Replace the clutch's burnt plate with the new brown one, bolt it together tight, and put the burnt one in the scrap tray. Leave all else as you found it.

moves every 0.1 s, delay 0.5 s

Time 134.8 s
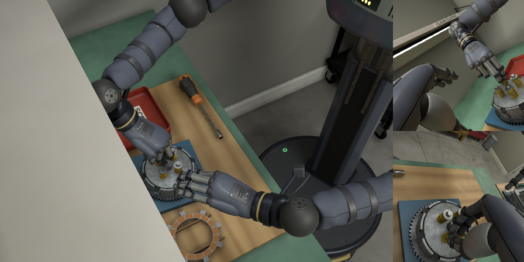C556 R476752406500600500594500466006t518536624i524556625m506559626r491541558l478541552e495698475 L504735371444579526571562467096t515512623i521394624m504394625r487393622l472396602e621712373

R501499499499557500500t498499500l501498505e530532525
R500500499500556500500r499500504
R500500499500557501500l501499503e528525503
R500501500500558501500l500500502
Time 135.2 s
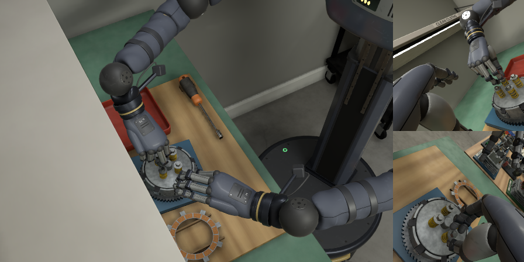C556 R476752406500600501555501416013t517533624i524560625m506563625r490541558l478541553e496705490 L504734371444579526571562467096t515512623i521394624m504394625r487393622l472396602e621712373

R500501500500559500500t500499501r500500502
R500500499501560500500
R500500499501561501500t500499500
R501500499501561501500t500504500i500499501m500497500r500499501e526507446
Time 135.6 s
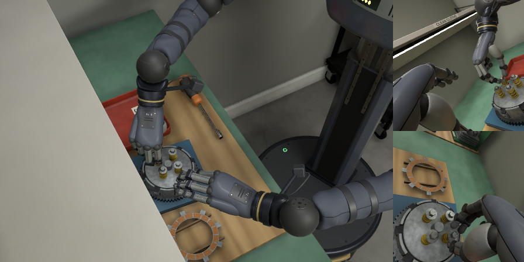C556 R476751406501600500476501403016t515532624i524562625m506563625r490541563l479539558e506716503 L504734371444579526571562467096t515512623i521394624m504394625r487393622l472396602e621711373

R502501499501551500500t500507500i500497501m500495500
R501502499502537500500t500506500i500496500m500495500
R500502500502512500500t500502500i500496500m500498500e501497487
R500502500501487500500t501506498i500498499m500499499r500500499
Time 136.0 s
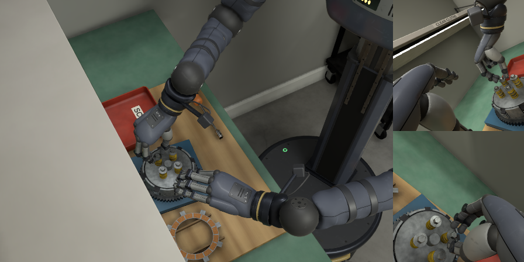C556 R476752406501600499410500456017t515531625i524562625m506563625r490541565l479539559e519726494 L504734371444579526571562467096t515512623i521394624m504394625r487393622l472396602e621711373

R500502501501464500500t502509497i499497499m500497498r500500497l500500498
R499502501501448500500t501510497m500497498l501500497
R499502500500440500500t501512497i499496499m500494498r500500497e471490553
R499501500500439500500t500513496i500495499r500500497l501501497
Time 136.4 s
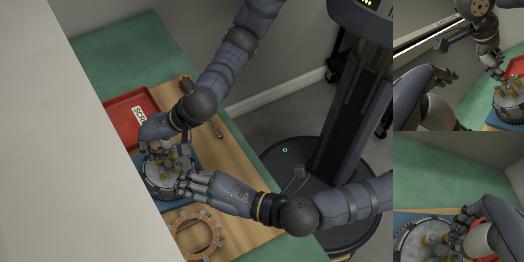C556 R476752406500600499402500519009t514535625i524559626m506559626r490540566l479539559e528728475 L504734371444578526571562467096t515512623i521394624m504394625r487393622l472396602e621711373

R499502500500439500500t500514495i500495498m500493497r500500497
R500502499500440499500t500515494i499495498m500492496r500500497l500500498
R500502500500443499500t500514495r500501497l500500498
R500502499499445500500t501515495l500500498
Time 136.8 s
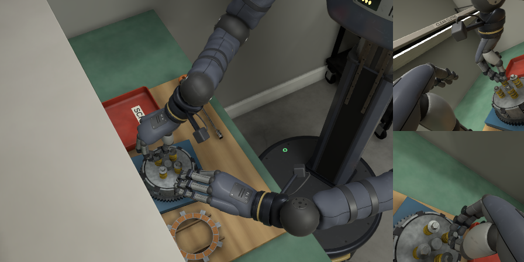C556 R476752406500600500407500463007t516536625i523557625m506559625r490540564l479539557e523728487 L504734371444578526571562467096t515512623i521394624m504394625r487393622l472396602e621711373

R501502499499445500500e473472487
R500502499500445499500r500501498l500501498e474470476
R500502500500444499500
R500502500500441500500
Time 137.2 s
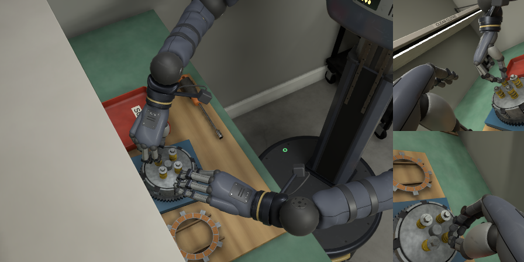C556 R476752406500600501468501405006t516537624i523556625m506559626r490540560l479540554e509718503 L504734371444579526571562467096t515512623i521394624m504394625r487393622l472396602e621711373

R501502499500443500500t500515495i499494498r500501499l500501499
R501502499500454500500
R501501500500468499500
R501501500500483499500
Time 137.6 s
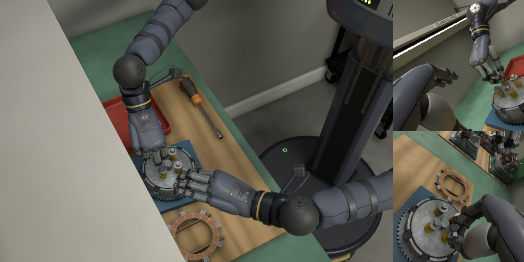C556 R476752406500600500545500411006t516537624i523557625m506559626r490541558l478541552e497706499 L504734371444579526571562467096t515512623i521394624m504394625r487393622l472396602e621711373

hold
hold
Rt500514496i499495499r499501499
Rt500506498i500498499m500496498r500501500
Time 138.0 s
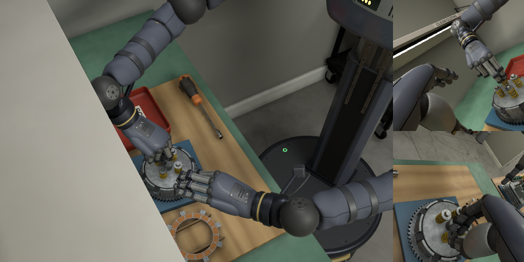C556 R476752406500600500593500463005t516537624i523556625m506559626r490542556l478542551e494698478 L504734371444579526571562467096t515512623i521394624m504394625r487393622l472396602e621711373

Rt500499500i500501500m500501500r500499500
Rt500498500i500502500m500502500r500499500
Rt500497500i500504500m500504500
Rt500496500i500505500m500505500
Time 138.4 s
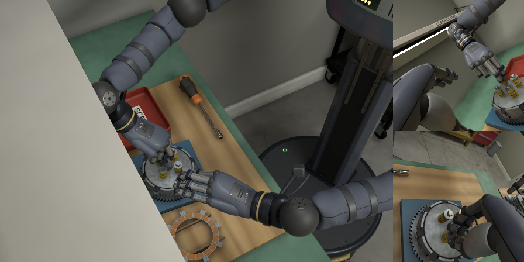C556 R476752406500600500596499471005t516537624i523556625m506559626r490542556l478542551e494696473 L504734371444579526571562467096t515512623i521394624m504394625r487393622l472396602e621711373

R500501500m500503500
Rt500496500i500501500
hold
R500499500500508501500
R500498500500520501500r500500501
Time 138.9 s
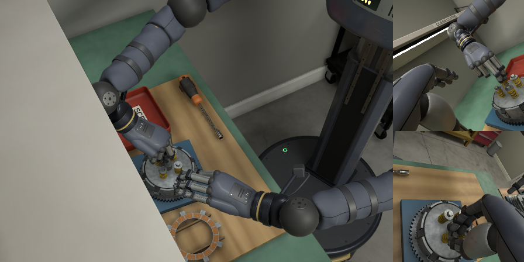C556 R476752406500600500596500471009t516535625i524558625m506561626r490542556l478542551e495696473 L504734371444579526571562467096t515512623i521394624m504394625r487393622l472396602e621711373

R500498501500536500500i500501501r500500503l500499501
R500499501500550500500m500499500r500499503l501498505e501517553
R500499501500558500500t499500500r500499506l500498504
R501499500499559500500i500501500l501499506e513521549
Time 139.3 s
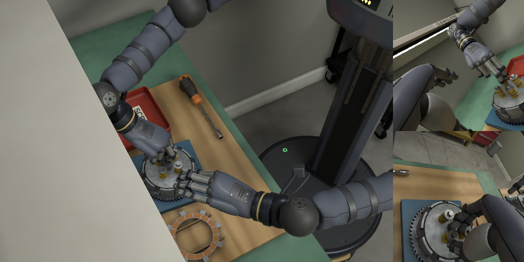C556 R476752406501600500596500471016t516531624i524561625m506564626r490542556l478542551e495696473 L504734371444579526571562467096t515512623i521394624m504394625r487393622l472396602e621711373

R502499499498557500500e529535531
R501500499499556500500r500500502l501500504e536539517
R500500499500556500500r500500502l500500502
R500500499500557501500r500500502e531528494
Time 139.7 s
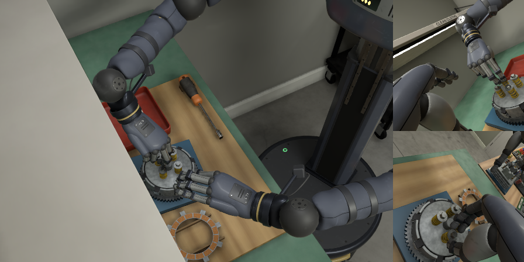C556 R476752406499600501571501430017t516531624i524562625m506563626r490541558l478541552e494702488 L504734371444579526571562467096t515512623i521394624m504394625r487393622l472396602e621711373

R500500500500559501500r500500502
R500500500500560500500
R500500499501561500500
R500500498501561501500
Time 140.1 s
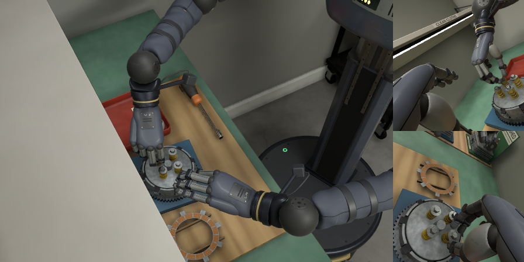C556 R476752406501600500496500400017t515530624i524563625m506563626r490541563l479539558e504714503 L504734371444579526571562467096t515512623i521394624m504394625r487393622l472396602e621711373

R501500499501556501500t500505500i500495500m500494500e520502449
R502501499502544500500
R501502500502525500500t500505500i500495500m500494500
R501502500501500500500t500501499i500499499m500499499
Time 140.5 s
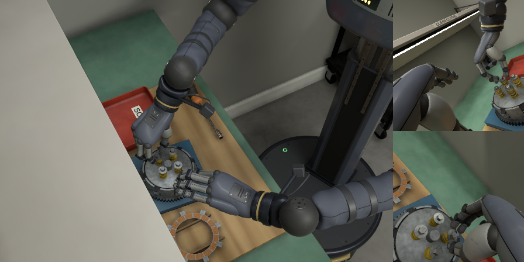C556 R476752406501600499422500437017t515530624i524563625m506563626r490540566l478539559e518725496 L504734371444579526571562467096t515512623i521394624m504394625r487393622l472396602e621711373

R500502500501476500500t502506498i499498499m500497498r500500499l501500499e490502525
R500502500501455500500t502507498m500496498r500500497l501500498
R500502500500443500500l500500497
R500502500500438500500t500508498i500498500r500500497
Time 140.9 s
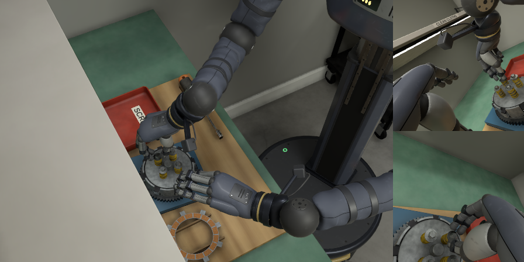C556 R476752406500600499401500511010t515533625i524559626m506558626r490540566l478539559e527728477 L504734371444579526571562467096t515512623i521394624m504394625r487393622l472396602e621711373

R501502500500438500500t500509497i500497499m500495498r500500497l500500498
R501502500500440499500t499510497i500496499r500500497l501501498
R501502500500442499500t500511496i499495498m499494497r500500497l501501498
R501502500500444500500
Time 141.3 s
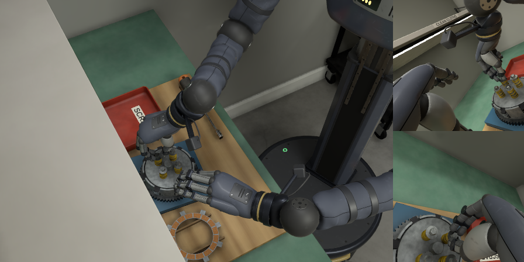C556 R476752406500600500401500484008t516535624i523557625m506557625r490540565l479539559e524728484 L504734371444578526571562467096t515512623i521394624m504394625r487393622l472396602e621711373

R501502500500445500500t500513496m499492497r500501497l500500498
R500502500500445499500e476475480
R500502500500444499500
R500502500500442499500i499495499r499501498l500501498
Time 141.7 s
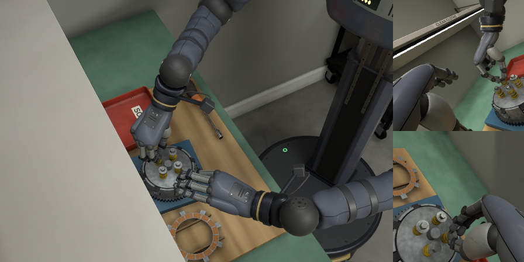C556 R476752406500600501449500414006t517536624i523557625m507558625r490540561l479540556e511720502 L504734371444579526571562467096t515512623i521394624m504394625r487393622l472396602e621711373

R501502500500440499500t499510497m500494497
R501502500500448500500t499505498i500498499m500497498r500501500l500500499
R500502500500461500500t500499500i500501500m500501500r501499501l500499501
R500501501500484500500t500498500i500503500m500502500
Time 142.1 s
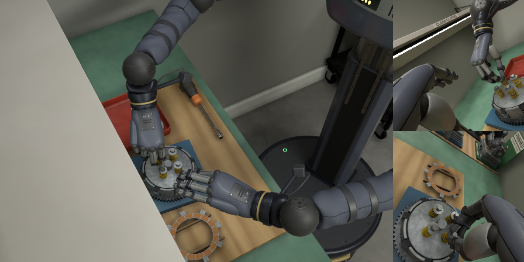C556 R476752406500600501526501404005t517537624i523556624m505557625r490541558l479540553e499709500 L504734371444579526571562467096t515512623i521394624m504394625r487393622l472396602e621712373

R500499501500509500500t500497500i500504500m500504500
R500499501500533500500t500497500i500504500m500504500
R500500501500550500500
R500499501500558500500t499498500m500503500r499500503l501499502e506518558
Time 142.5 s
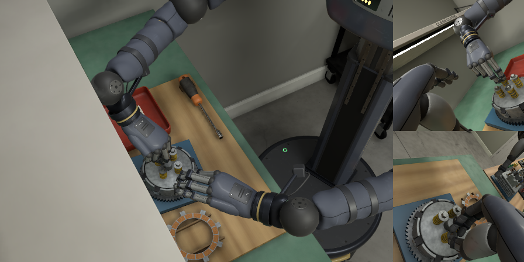C556 R476752406500600500588500452004t517537624i523556625m505557626r490542556l478541551e495700479 L504734371444579526571562467096t515512623i521394624m504394625r487393622l472396602e621712373

R502499500499559500500i500501501r499499504l501498503e515522548
R502499499499557500500m501501500e527531532
R501500499499556500500t499499501i501501501r500500504l500500502
R500500499500556501500l500500502e528527509
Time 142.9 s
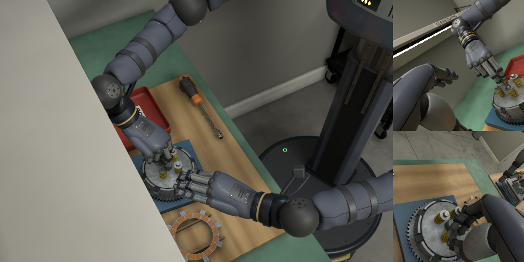C556 R476752406500600501584501446011t517534624i523560625m505560625r491541558l478540552e495701482 L504735371444579526571562467096t515512623i521394624m504394625r487393622l472396602e621712373

R500500499500557501500r500501503
R500500500500559500500r500500502l501500502
R500499500500560500500r500500502
R500500499501561501500t499499500l500500502
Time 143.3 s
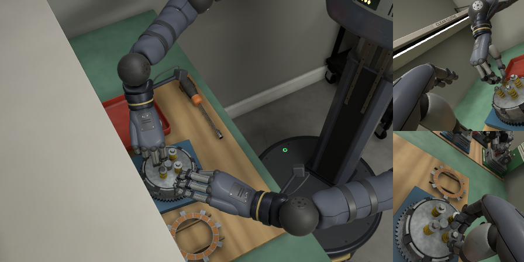C556 R476752406500600501516501401015t516532624i523562625m506563625r490540561l479538555e501712501 L504734371444579526571562467096t515512623i521394624m504394625r487393622l472396602e621711373

R500500498501561501500i500501500
R501501499501557500500t499506500i500494500m500495500e521503448
R501502499501545500500
R501502500502525501500m500494500
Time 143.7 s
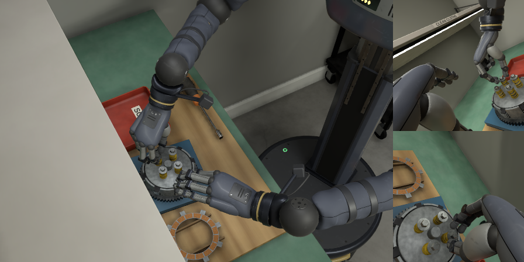C556 R476752406501600500438500422016t516531625i524562626m506563625r490540564l479538557e514723500 L504734371444579526571562467096t515512623i521394624m504394625r487393622l472396602e621711373

R501502500502499500500t501505498i499498499m500499499l501501500
R500502500501475500500t502509497i499497498m500498498r500500498l501501498
R500502500501455500500t502509497i499497498m500497498r500500497e481499543
R500502500501443500500t502510496i499496498l501500497
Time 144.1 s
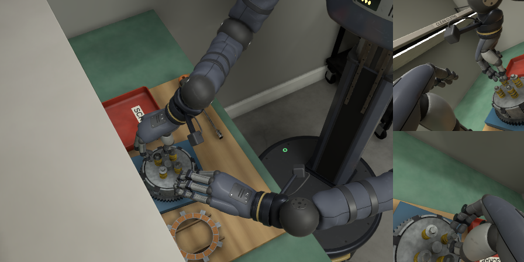C556 R476752406501600498400501496015t515532625i524562626m506562626r490540566l478538559e526728481 L504734371444579526571562467096t515512623i521394624m504394625r487393622l472396602e621711373

R499502500501439500500t502512496i499496499m500495498r500500497
R500502500500439499500t501513496r500500497l500500498
R500502500500440499500t501514496i499495499m499494498r500500497l500500498
R500502500500441500500m499494497r500500497l500500498
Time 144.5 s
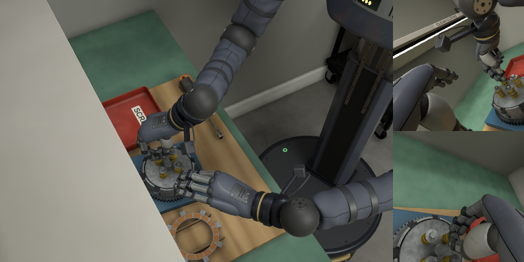C556 R476752406500600499400500502008t514535625i524556625m506559625r490540565l479539559e526728479 L504734371444578526571562467096t515512623i521394624m504394625r487393622l472396602e621712373

R500502500500443500500i499494498m500493497l500501498
R500502500500445500500t501514496r500501497l500501498
R500502500500444500500e471469481
R500503500500442500500
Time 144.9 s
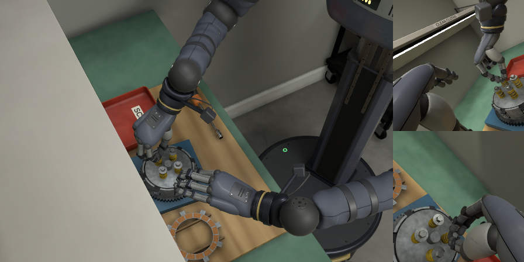C556 R476752406500600500432500427006t515536624i523555625m506559625r490540562l479539556e514723499 L504734371444578526571562467096t515512623i521394624m504394625r487393622l472396602e621711373

R499503500500441500500r499501499l500501499
R500503500500440499500t500512496
R500502500500448499500t500511496i499495498m499494497l500501499
R500502500500461500500r500501499
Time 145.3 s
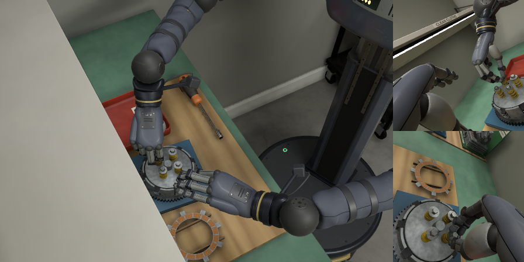C556 R476752406500600500507500400006t515536624i523555625m506559626r490540559l479540553e501711502 L504734371444579526571562467096t515512623i521394624m504394625r487393622l472396602e621711373

R500502500500477500500
Rt501513496i499494498m500493497r500501499
Rt501514496
Rt501514495
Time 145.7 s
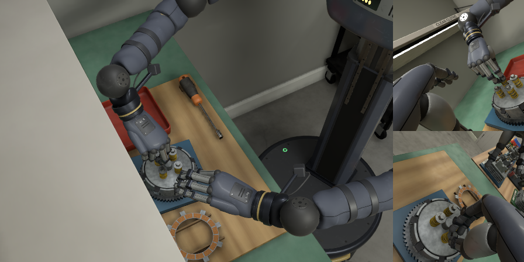C556 R476752406500600500579500438006t515536625i524555625m507559626r490542557l478541552e494701485 L504734371444579526571562467096t515512623i521394624m504394625r487393622l472396602e621711373

Rt501512496i499495498m500494497
R500501500t500505498i499498499m500497498
Rt500499500i500501500m500501500
R500500500500508500500t500498500i500502500m500502500
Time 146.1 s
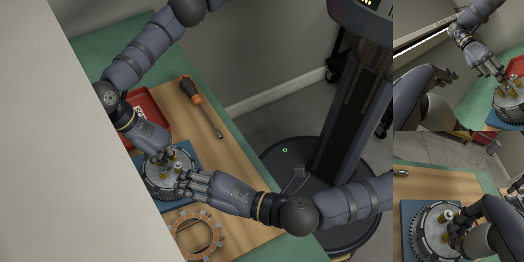C556 R476752406500600500596500471006t515536624i524555625m506559625r490542556l478542551e495697473 L504734371444579526571562467096t515512623i521394624m504394625r487393622l472396602e621711373

R500499500500521500500t500497500i500503500m500503500
R500499500500537500500t500496500i500505500m500505500e498514542
R500499501500551500500t500496500m500503500
R500499501500558500500i500503500r500499501l500499501
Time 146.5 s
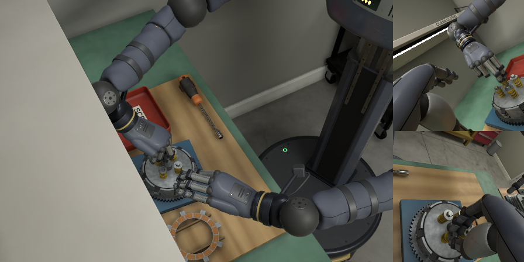C556 R476752406500600500596500471006t515536624i524555625m507559626r490543556l478542551e495696473 L504734371444579526571562467096t515512623i521394624m504394625r487393622l472396602e621711373

R501499500499559500500t500499500i500502501r500499504l501498503e515522547
R502499499499557500500i500502501m500499500l501498505e530535530
R501500499499556500500r500499507l500500504e535538516
R500500500500557500500l500500502
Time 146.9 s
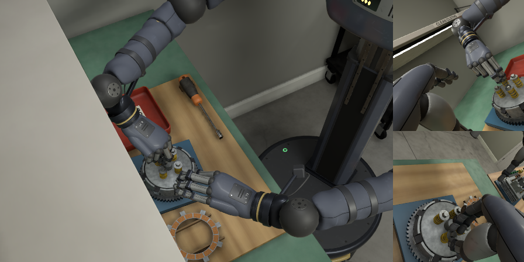C556 R476752406500600501583501444012t515533624i524558625m507562625r490543556l478542551e494700483 L504735371444578526571562467096t515512623i521394624m504394625r487393622l472396602e621712373

R500500500500557501500r500499505l500500502e531528493
R499500500500558501500r500500502
R500501499501560500500r500500502l500500502
R500500499501562500500r500500501
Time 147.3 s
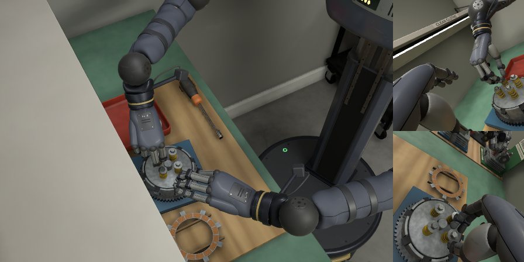C556 R476751406500600501514501401017t515531624i524562625m507563625r490541559l479540554e500710502 L504734371444579526571562467096t515512623i521394624m504394625r487393622l472396602e621711373

R501500499501562501500l501500501
R501501499501555501500t500505500i500494500m500494500l501499501e518501450
R501502499502543500500
R500502500502523500500t500505500i500494500m500494500l500500501
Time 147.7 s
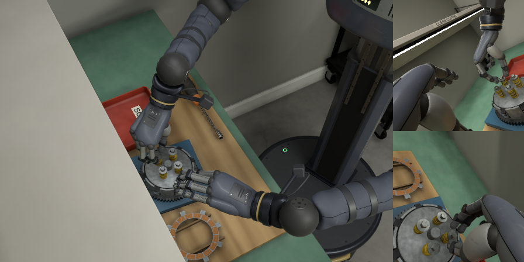C556 R476751406500600499437500423017t515530624i524562626m507563625r490540565l478540557e514723500 L504734371444579526571562467096t515512623i521394624m504394625r487393622l472396602e621711373

R501502500501497500500t500502499i500498499m500499499
R501502501501472500500t502507498i499497499m499497498r500500499l500500499
R500502501500453499500t501508498m499497498r500500497l500500498e480499545
R500502500500443500500t501509498i499496499m500495498l501500497
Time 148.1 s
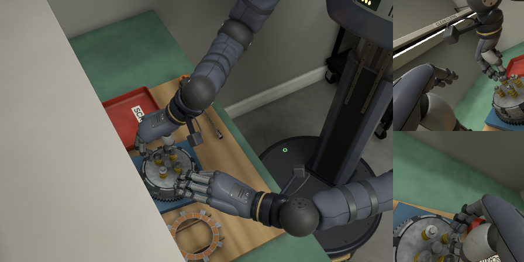C556 R476751406500600499400500498015t515531624i524561626m507561626r490540566l479539559e526728481 L504734371444579526571562467096t515512623i521394624m504394625r487393622l472396602e621711373

R500502500500439500500t500510497m500495498r500500497
R500502500500438500500t500511496i499495498m500494498r500500497l501501498
R500502500500439500500t500513496m500493497r500500497l500500498
R500502500500441500500
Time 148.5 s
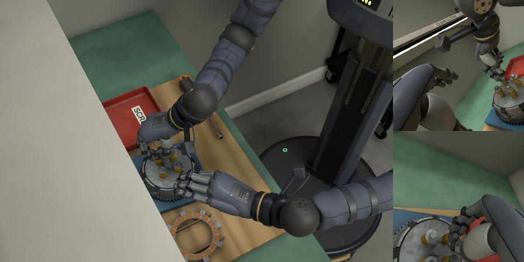C556 R476752406500600500400500501008t515534624i524556625m506558625r490540566l478539559e526728480 L504734371444578526571562467096t515512623i521394624m504394625r487393622l472396602e621711373

R500502500500444500500t500514495i499495498m500492496r500500497l500501498
R500502500500445499500
R500502500500445499500r500501497l501501498e478476479
R500502500499444500500l500501498
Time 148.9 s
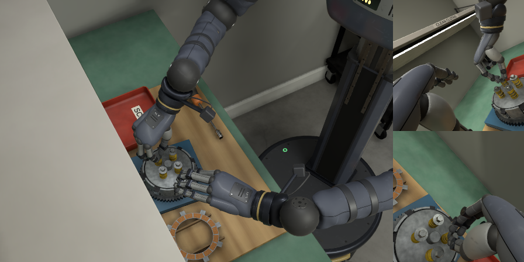C556 R476752406500600500433500426006t516535624i523555625m506558625r490540562l479539556e513722499 L504734371444578526571562467096t515512623i521394624m504394625r487393622l472396602e621711373

R500502501500442500500
R500502500500440499500t500511497m499493497
R500502500500448499500t500504499i499498499m500497499
R500501500500462499500t500499500i500501500m500501500r500500501l500499501
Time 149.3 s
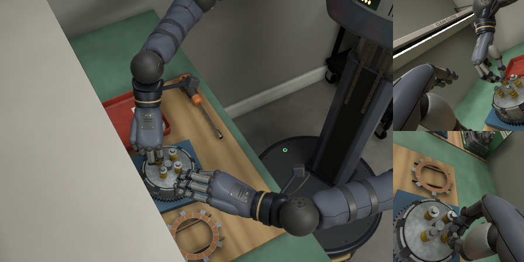C556 R476752406500600501509501400005t516536624i524555625m507558626r490540559l479540554e501711502 L504734371444579526571562467096t515512623i521394624m504394625r487393622l472396602e621711373

R500500501500487500500t500498500i500502500m500502500
R500499501500512500500t500497500i500503500m500504500
R500499501500536500500t500497500i500504500m500504500
R500499501500551500500
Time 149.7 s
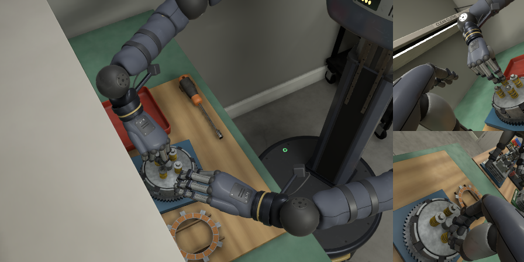C556 R476752406500600500579501439005t516536624i524555625m507558625r490541557l478541552e495702484 L504734371444579526571562467096t515512623i521394624m504394625r487393622l472396602e621711373

R500499501499558500500t499499500i500504500r500500502l501499502
R501499500499558500500l501498503e516523547
R502499498499557500500i500502501l501498503e531536528
R501499499500556500500t499499501r500500502l501499503e538539513
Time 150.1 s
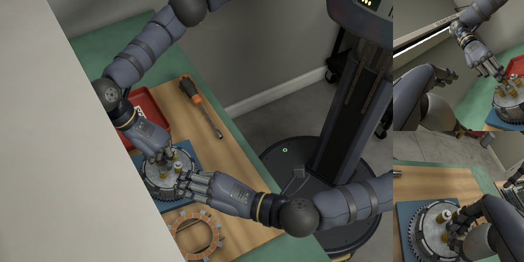C556 R476752406500600501591500458010t517534624i524557625m506560626r490541558l478540553e495699478 L504735371444579526571562467096t515512623i521394624m504394625r487393622l472396602e621711373

R500500500500558500500t499499500l500500502
R500500499500559501500r500500502l500500502e534528492
R500500499500560501500r500500502
R500500500500561501500l500500502
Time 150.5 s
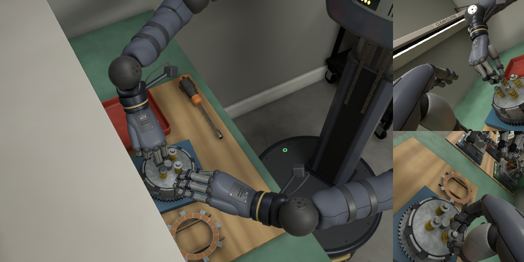C556 R476751406500600501534501406015t516532624i524562625m507563626r490541560l479539554e498708498 L504734371444579526571562467096t515512623i521394624m504394625r487393622l472396602e621711373

R500500499501562501500r500500502
R501500499501562500500r500500502l500501501e525506448
R501500498501554500500t500504501i500494500m500494500r500500502e511496454
R501502499502541501500
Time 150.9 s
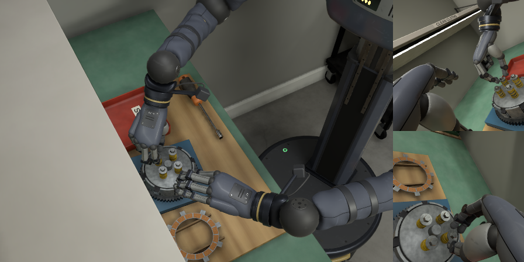C556 R476751406501600500453500412017t515531624i524562626m507563626r490541562l479538557e513722500 L504734371444579526571562467096t515512623i521394624m504394625r487393622l472396602e621711373

Rt500505500m500494500
R501501500501495500500i500498499m500498499
R500502501500470499500t501508497i499496498m499496497r500500499l500500499
R500502501500452499500r499500497l500500498e480500547
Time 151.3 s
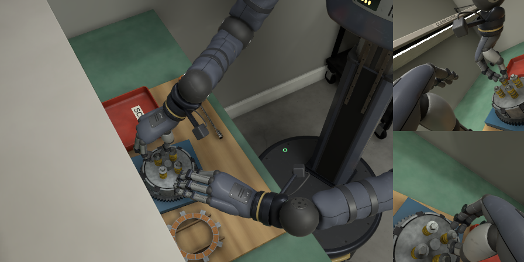C556 R476751406501600499402500481017t515531624i524562626m507563626r491541565l479538559e527729483 L504734371444579526571562467096t515512623i521394624m504394625r487393622l472396602e621712373

R500502500500442500500t500510497i499496499m500495498l501500497
R500502500500438500500t499510497i500496499m500495498r500500497
R500502500500438500500t498511497m500494498r500500497l501501498
R501502500500439500500t496512496i499495498l500500498
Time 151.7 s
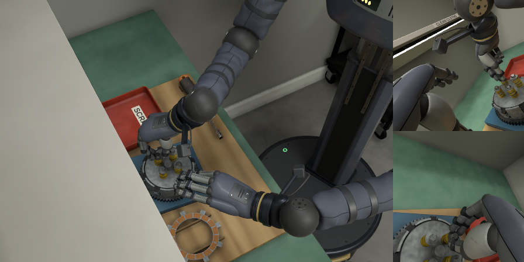C556 R476751406499600500401500513009t515534625i524557626m507558626r491541566l479539559e528728475 L504734371444578526571562467096t515512623i521394624m504394625r487393622l472396602e621711373

R500502500500441500500i499495498m500493497r500500497l500500498
R500502500500444499500t494512496i499493498l500501498
R501502500499445499500i499493498m500493496r500501497l501501498e472472492
R501502500499443499500e471468481
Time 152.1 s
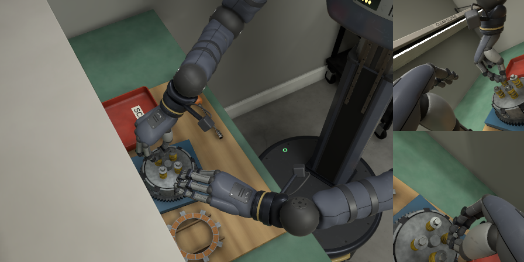C556 R476752406500600500420500440005t519536624i523555625m506557625r490541563l479539557e518726495 L504734371444578526571562467096t515512623i521394624m504394625r487393622l472396602e621711373

R499502501500442500500t494511496i499496499m500494497r500501498l500501498
R499502502500440500500t493510497m501495498
R499502501499440500500t491508497i499497499m501496498r500501499
R498501501499450499500t490507498r499501499
